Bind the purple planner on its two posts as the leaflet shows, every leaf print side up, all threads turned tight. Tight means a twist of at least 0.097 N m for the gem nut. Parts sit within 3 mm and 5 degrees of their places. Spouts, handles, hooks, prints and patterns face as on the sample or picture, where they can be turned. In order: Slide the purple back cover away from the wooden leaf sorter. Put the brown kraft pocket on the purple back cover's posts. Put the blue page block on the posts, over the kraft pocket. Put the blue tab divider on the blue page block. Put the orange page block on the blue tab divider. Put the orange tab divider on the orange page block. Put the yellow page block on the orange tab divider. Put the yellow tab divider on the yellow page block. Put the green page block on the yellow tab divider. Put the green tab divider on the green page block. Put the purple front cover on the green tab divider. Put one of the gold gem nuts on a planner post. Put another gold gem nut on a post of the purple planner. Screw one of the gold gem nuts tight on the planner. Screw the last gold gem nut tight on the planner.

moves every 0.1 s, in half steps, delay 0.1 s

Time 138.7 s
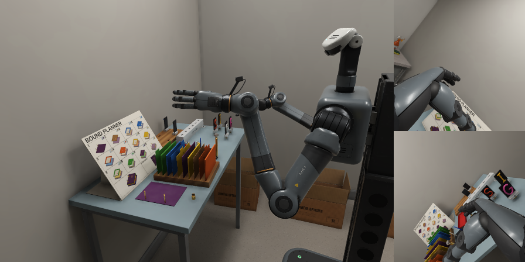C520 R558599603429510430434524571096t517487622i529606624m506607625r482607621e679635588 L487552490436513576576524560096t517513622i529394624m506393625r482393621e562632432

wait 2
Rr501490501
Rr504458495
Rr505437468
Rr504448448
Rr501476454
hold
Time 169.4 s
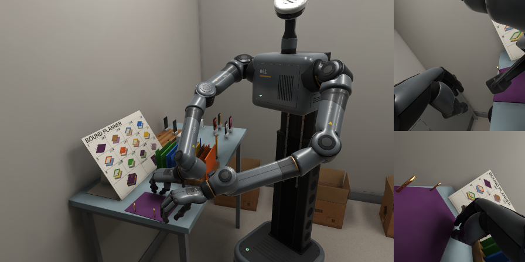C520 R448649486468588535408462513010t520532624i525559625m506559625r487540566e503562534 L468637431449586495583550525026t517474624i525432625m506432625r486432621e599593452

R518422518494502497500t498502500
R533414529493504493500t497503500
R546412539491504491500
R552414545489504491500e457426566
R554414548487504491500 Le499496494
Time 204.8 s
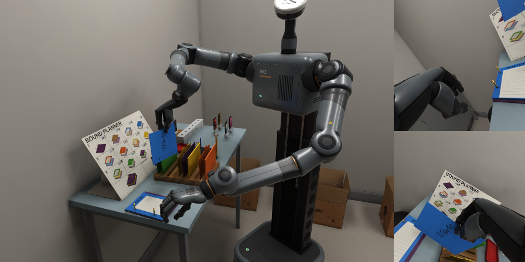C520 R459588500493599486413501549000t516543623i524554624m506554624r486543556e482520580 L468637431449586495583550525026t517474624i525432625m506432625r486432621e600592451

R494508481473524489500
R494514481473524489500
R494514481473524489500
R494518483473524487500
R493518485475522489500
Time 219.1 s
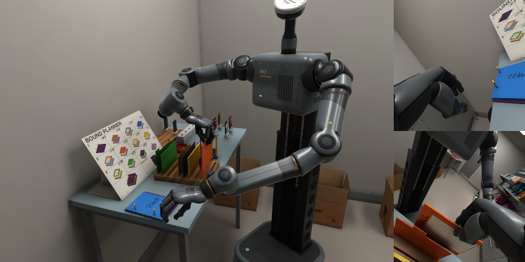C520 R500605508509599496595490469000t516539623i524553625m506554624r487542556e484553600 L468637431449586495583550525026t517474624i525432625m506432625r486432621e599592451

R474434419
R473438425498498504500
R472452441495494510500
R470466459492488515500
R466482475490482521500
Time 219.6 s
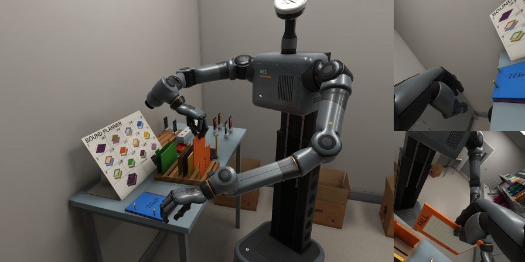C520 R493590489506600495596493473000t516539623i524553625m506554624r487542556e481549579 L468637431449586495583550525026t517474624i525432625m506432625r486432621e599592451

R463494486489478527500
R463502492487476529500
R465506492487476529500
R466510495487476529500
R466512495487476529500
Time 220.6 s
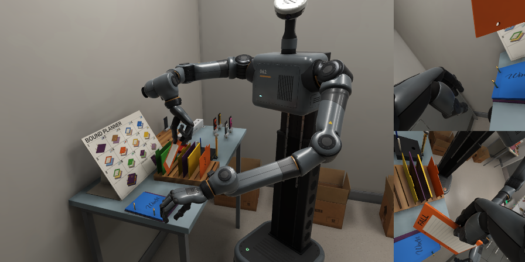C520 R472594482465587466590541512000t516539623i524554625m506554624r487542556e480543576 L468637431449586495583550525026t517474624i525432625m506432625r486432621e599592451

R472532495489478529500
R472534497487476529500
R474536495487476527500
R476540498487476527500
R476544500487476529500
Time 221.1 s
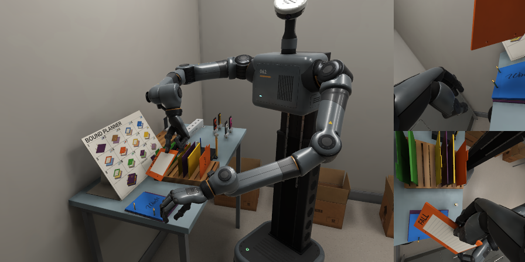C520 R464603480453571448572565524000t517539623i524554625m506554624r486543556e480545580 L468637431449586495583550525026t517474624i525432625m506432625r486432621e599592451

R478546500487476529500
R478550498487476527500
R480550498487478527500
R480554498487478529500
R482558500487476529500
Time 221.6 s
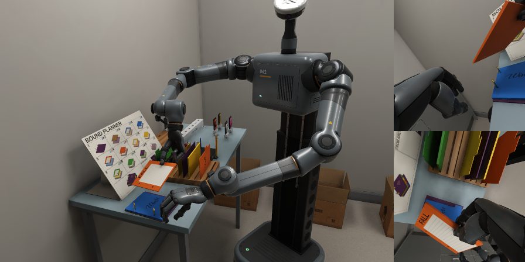C520 R458616479451551430546584529000t517539623i524554625m506554624r486543556e481550585 L468637431449586495583550525026t517474624i525432625m506432625r486432621e599592451

R484560500487476529500
R488562501487476527500
R490558499487478525500e506524505
R492552501490482521500e506520505
R496538502492488515500t508538478i498476487m500484491e504516500
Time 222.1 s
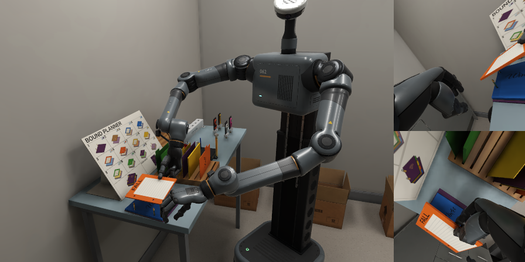C520 R454632478457531415518595526000t517539623i524554625m506554623r486543556e482557588 L468637431449586495583550525026t517474624i525432625m506432625r486432621e599592451

R498524502
R500510500498498502500
R502506500
R500506500
R500504500
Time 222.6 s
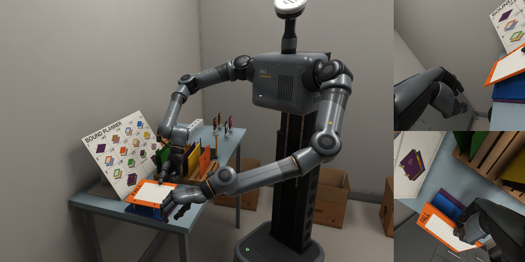C520 R454637478460527412512596524000t517539623i524554625m506553623r486543556e483559588 L468637431449586495583550525026t517474624i525432625m506432625r486432621e599592451

hold
R500500502
hold
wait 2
R500502500499502506500
R498504500499502510500
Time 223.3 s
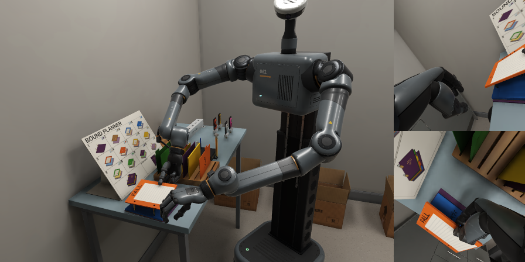C520 R453637478459527413512596524000t517539623i524554625m506553623r486543556e483560587 L468637431449586495583550525026t517474624i525432625m506432625r486432621e599592451

R500506498499502508500
R500508498499502508500
R500510498
R500510500
R500510500
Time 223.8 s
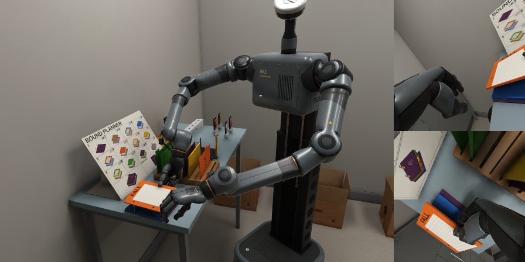C520 R453640478457524413506597524000t517539623i524554625m506553623r486543556e484562586 L468637431449586495583550525026t517474624i525432625m506432625r486432621e599592451

R500510500
R500510500
hold
R502504500
R500502500502500500500
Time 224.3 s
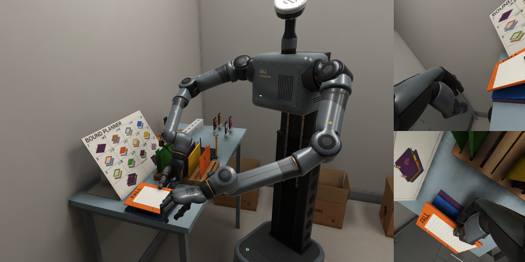C520 R453642478456524413506597524000t517539623i524554625m506553623r486543556e484563586 L468637431449586495583550525026t517474624i525432625m506432625r486432621e599592451

hold
R500498500500500500500
hold
hold
Rt505530485i498481491m500489494
Rt502511496i499493497m500496498
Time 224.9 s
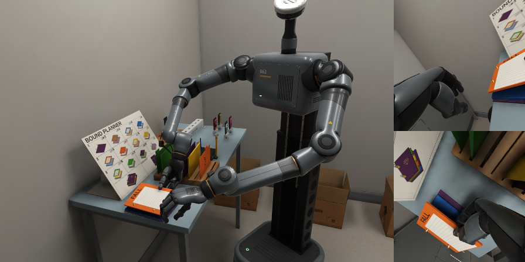C520 R453642478457525413506597525000t517539623i524554625m506553623r486543556e484563585 L468637431449586495583550525026t517474624i525432625m506432625r486432621e599592451

Rt500499500i500501500m500501500
Rt500499500i500501500m500501500
Rt500499500i500502500m500502500
Rt500499500i500502500m500502500
Rt500495500i501506499m500506500r500499502
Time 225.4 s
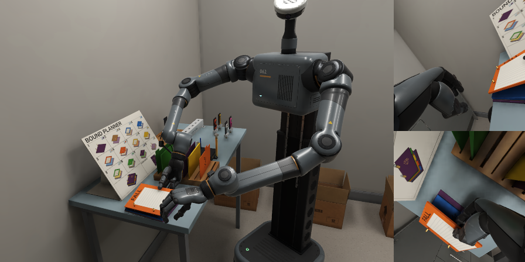C520 R453642478457525413506597524004t517536623i524557625m506556624r486543556e484563585 L468637431449586495583550525026t517474624i525432625m506432625r486432621e599592451

Ri501507499m500507500r500499505
Ri501506498r500499505
Rr500499505
Ri500501500m500501501r500499505
Rr500499504
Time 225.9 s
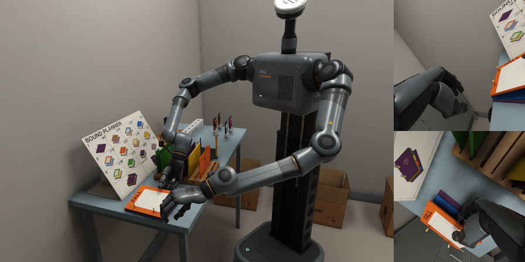C520 R453642478457525413506597524017t517531623i525566624m506564624r487541562e484563585 L468637431449586495583550525026t517474624i525432625m506432625r486432621e599592451

Ri500499500m500499500r500499503
R500496500500500498500i500498500
R500496502504500498500i500497500m500498499
R502498502513500495500
R504498504519500490500i500497500
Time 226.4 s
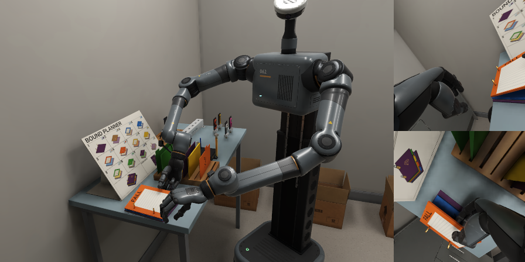C520 R453642478457527414507596527017t517531623i525565624m506564625r487540566e484563585 L468637431449586495583550525026t517474624i525432625m506432625r486432621e599592451

R503498506527500487500i500497500m500498500
R505498511534500485500i500497500
R507492515534498485500m500499500
R510484519534498485500i500498500m500501500
R510468521533496489500i500499500
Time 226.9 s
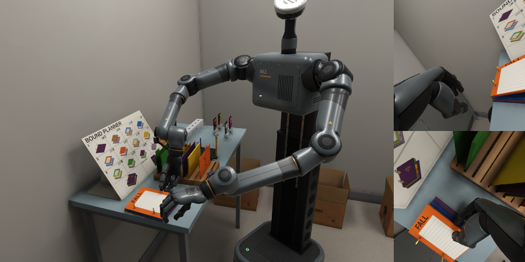C520 R454642481462554425519584551014t517531623i525561625m506563625r487540566e483559580 L468637431449586495583550525026t517474624i525432625m506432625r486432621e599592451

R508452519531490493500i500501500m500500499
R505440513526480499500m500499500
R503432508522474504500
R505434509521470508500i500501500
R509440513521468508500t500502500i500497500m500498500
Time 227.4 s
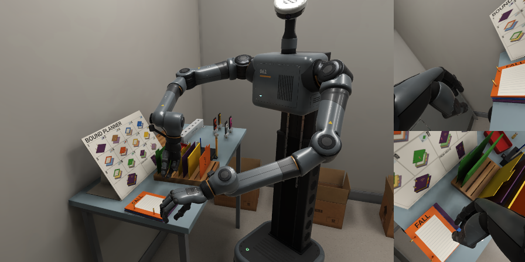C520 R457628486474573436510568573015t517531623i525562625m506562625r487540566e481550577 L468637431449586495583550525026t517474624i525432625m506432625r486432621e599592451

R515444516519468508500t500503499i500498499m500498499
R520448520519468508500t501515496i499492498m500493497r500500498
R523456526521470508500t500502500i500498500m500498500r500500501
R529460529521468508500t501508498i500495499m500496499r500500499
R533464533520468506500t499494502i500502501m500501502r500500501
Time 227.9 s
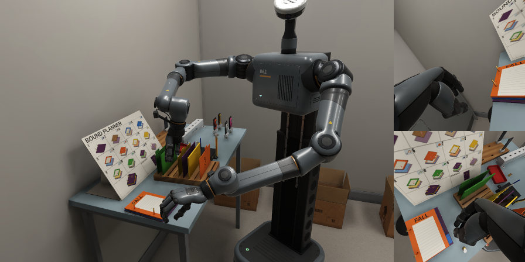C520 R462615491486583445482552583002t517539622i524557624m506558623r487540566e480540578 L468637431449586495583550525026t517474624i525432625m506432625r486432621e599592451

R536468538520470506500t500503499i500498499m500498499
R540474542519470508500t501512496i499494498m500494498r500501498
R544478545519468508500t500497502i500502501m500501501r500500501
R546484545521468506500r500500501e502474516
R548486547521468508500e502474516
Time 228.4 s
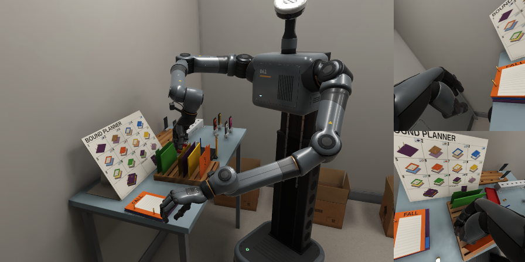C520 R472608502494590457456536582000t517543621i524555623m506554623r487541565e480533584 L468637431449586495583550525026t517474624i525432625m506432625r486432621e599592451

R549492549521468508500e502478518
R549494549520470506500e505480513
R549498549520470506500e505486509
R548500547521468508500
R546504543521468508500
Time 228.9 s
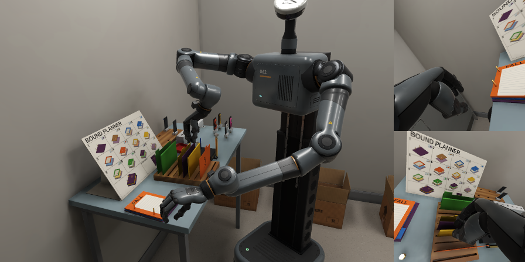C520 R487606517497597475429516569006t517535624i525558625m506558625r487540567e481527588 L468637431449586495583550525026t517474624i525432625m506432625r486432621e599592451

R542506540520468506500
R539510536520468506500
R533512531519470508500
R526516523519470508500
R521518516519472508500
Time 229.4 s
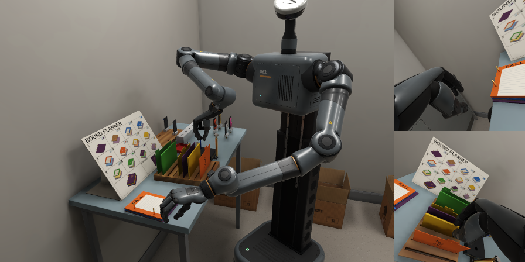C520 R498609527495600493411499546006t517535624i525558625m506558625r487540567e482526587 L468637431449586495583550525026t517474624i525432625m506432625r486432621e599592451

R513516509516476506500
R508514505512484503500
R504512502506492501500
R502510502
hold
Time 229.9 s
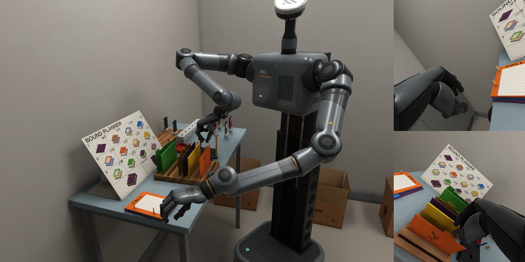C520 R500613529492600503405492531006t517535624i525558625m506558625r487540567e481527582 L468637431449586495583550525026t517474624i525432625m506432625r486432621e599592451

R500502500
R500502500
hold
hold
hold
R502504498500500502500
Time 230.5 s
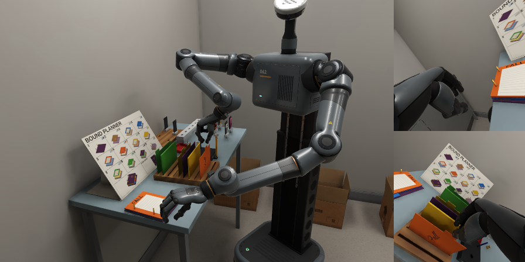C520 R500613529492600502405492531006t517535624i525558625m506558625r487540567e481528582 L468637431449586495583550525026t517474624i525432625m506432625r486432621e599592451

R507510495500500504500
R509518495500500504500
R507524495
R504528496500500502500
R500526500t500505500i500497500m500497500
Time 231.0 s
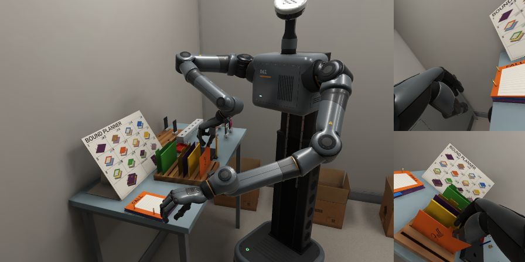C520 R501617528490599502406490531006t517535624i525558625m506558625r487540567e481531578 L468637431449586495583550525026t517474624i525432625m506432625r486432621e599592451

R500522502t500507500i500495500m500495500
R500518502i499494500m500494500
R500510500t500505498i500497499m500498499
Rt502520491i499491496m500491495r500500498
Rt505534481i499484492m500485490r500500497
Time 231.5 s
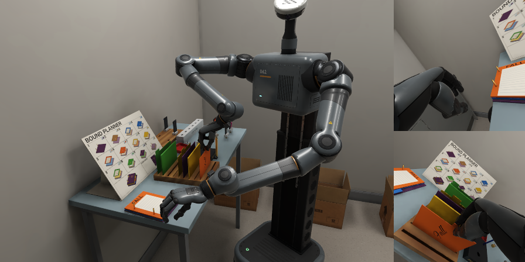C520 R501622528489599502406489531000t517540624i524554625m506555625r487540567e481534575 L468637431449586495583550525026t517474624i525432625m506432625r486432621e599592451

Rt507540475i498480489m500481487
R500500500t507538477m500481488r500500497
Ri498479489m500480488r500500497
hold
R500494500r500500497
R500486500
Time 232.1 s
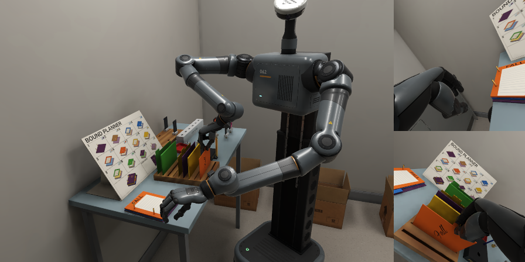C520 R501623528489599502406489531000t516543623i524554624m506554624r487540561e481534575 L468637431449586495583550525026t517474624i525432625m506432625r486432621e599592451

R500472500
R500458498r500501498
R499448492
R494440479
R486436458r500501498e509452487
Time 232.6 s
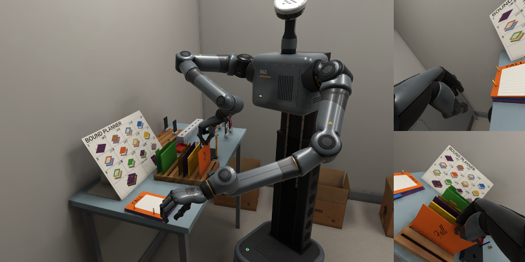C520 R501614527489599502406489531000t516543623i524554624m506554624r487541558e481529578 L468637431449586495583550525026t517474624i525432625m506432625r486432621e599592451

R480434438e513442471
R477432423
R476432417e516456463
R474434419e520452462
R473438425498502500500e520464464
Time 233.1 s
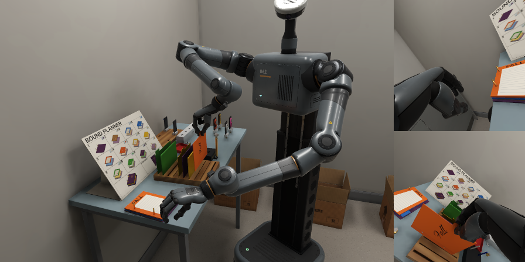C520 R496596511489599502406489531000t516543623i524554624m506554624r486542556e484516571 L468637431449586495583550525026t517474624i525432625m506432625r486432621e599592451

R470450439492508497500
R468466455486514495500
R465482470479518492500
R464494482475524489500
R465500488475526489500
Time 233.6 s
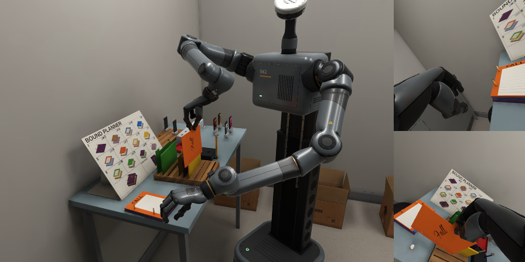C520 R488584495493600494409496541000t516543623i524554624m506554624r486542556e486512567 L468637431449586495583550525026t517474624i525432625m506432625r486432621e599592451

R467506489475526489500
R469510489473526489500
R469512489473526489500
R469514489473526489500
R471518489473526487500t509537478r500501500
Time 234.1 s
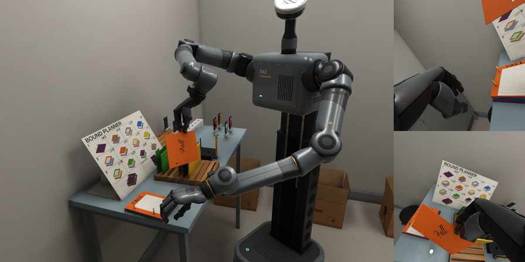C520 R479586491499596471422518560000t516543623i524554624m506554624r486542556e484517574 L468637431449586495583550525026t517474624i525432625m506432625r486432621e599592451

R473520491475526487500
R473524491475526489500
R475526489473526489500
R477528490473526489500
R477530492475526487500
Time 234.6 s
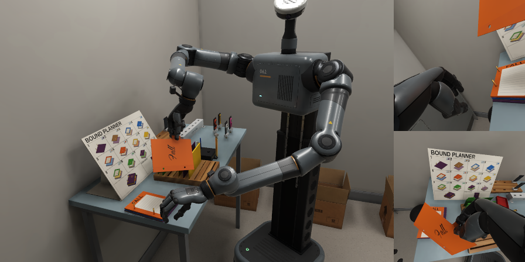C520 R471591487499586449442541570000t517543623i524554624m506553624r486543556e482523579 L468637431449586495583550525026t517474624i525432625m506432625r486432621e599592451

R477534492475526487500
R477538492473526489500
R479540492473528489500
R480542494475528489500
R480544494475526489500
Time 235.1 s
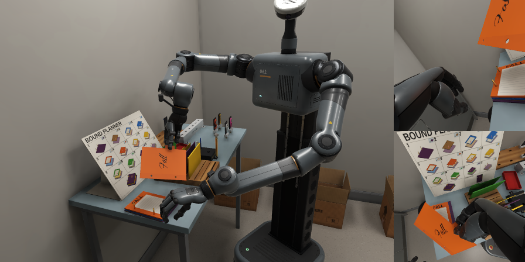C520 R465600485494573432462562569000t517543623i524554624m506553624r486543556e481530584 L468637431449586495583550525026t517474624i525432625m506432625r486432621e599592451

R483546492473526487500
R485548492473526487500
R486552495475526489500
R488554495475526489500
R490556495475526489500
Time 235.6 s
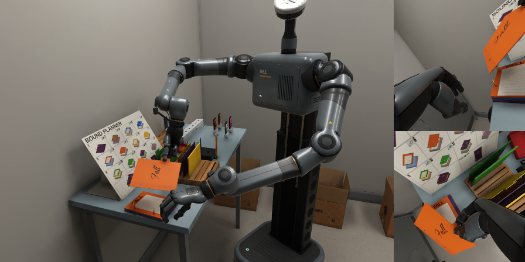C520 R459613482480554418489581557000t517543623i524554624m506553624r486543556e480539587 L468637431449586495583550525026t517474624i525432625m506432625r486432621e599592451

R490558495475526489500
R494560495475526487500
R496558498477524490500
R498548500481518492500
R498536500486514495500
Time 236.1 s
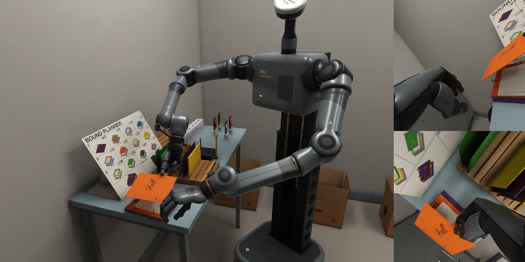C520 R456628480465538414510592537000t517543623i524554624m506553624r486543556e481550588 L468637431449586495583550525026t517474624i525432625m506432625r486432621e599592451

R498520500492508497500
R502510500
R502506500
R500506500
R500504500
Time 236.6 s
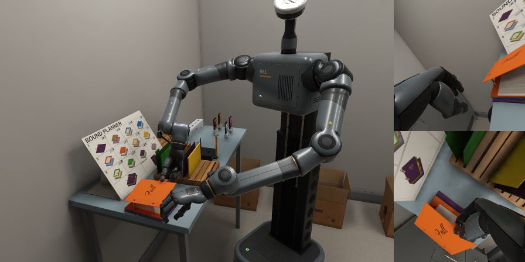C520 R456634480460533414515594529000t517543623i524554624m506553624r486543556e482554588 L468637431449586495583550525026t517474624i525432625m506432625r486432621e599592451

R500502500
hold
hold
hold
R500504498503498506500
R500508498505498511500
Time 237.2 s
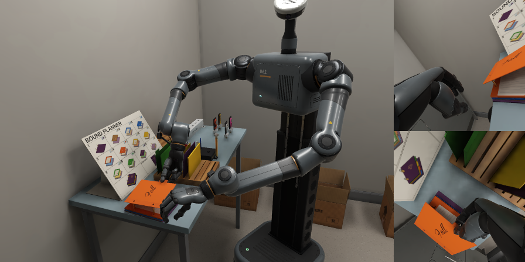C520 R455635480460533414514594530000t517543623i524554624m506553624r486543556e482554587 L468637431449586495583550525026t517474624i525432625m506432625r486432621e599592451

R500510498505498513500
R500512498505498513500
R500514498
R500514500502500502500
R500514500506500499500
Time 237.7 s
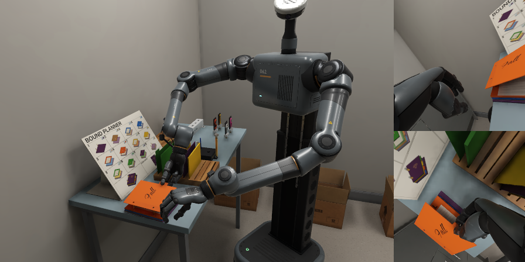C520 R455638480459532415505594533000t517543623i524554624m506553624r486543556e482556584 L468637431449586495583550525026t517474624i525432625m506432625r486432621e599592451

R500512498511500495500
R498510496511500495500
R499508494508500497500
R499506494506500497500t506537478i498477488
L500500498
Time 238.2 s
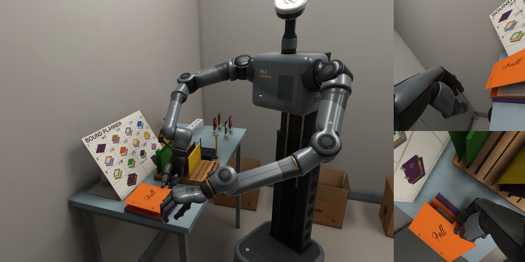C520 R455641480460539418507591540000t517543623i524555624m506553624r486543556e482557581 L468637431449586495583550525026t517474624i525432625m506432625r486432621e599592451

R498500498500500500500
R498500498
hold
hold
R500494498
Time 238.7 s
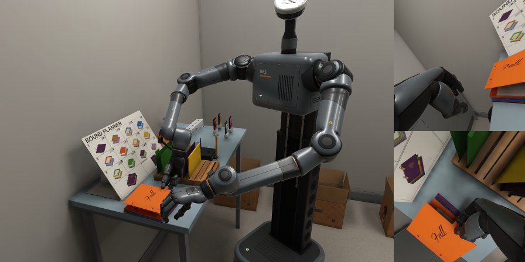C520 R455641479460540418508591541000t517543623i524555624m506553624r486543556e482557581 L468637431449586495583550525026t517474624i525432625m506432625r486432621e599592451

R498488498
R498480498
R500472498
R500466500 L500500502
R500466502
